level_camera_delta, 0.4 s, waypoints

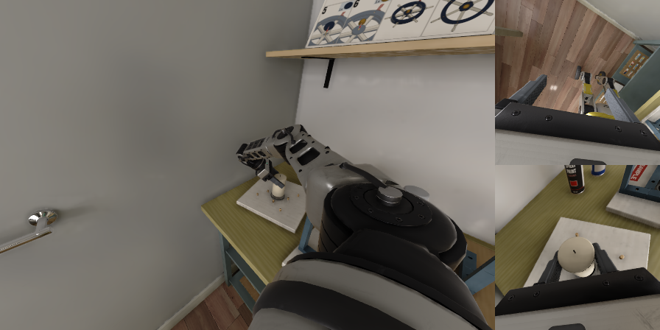R 149 444 601, 76 65 -7, -9 0 -100, 55. L -368 231 -154, 0 100 0, 57 0 82, 110. Base. Head -55 31. Camera 1364, 0 51 86, 100 0 0

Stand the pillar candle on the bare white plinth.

R498512498500500500490 L500500500 B500500500 E500500
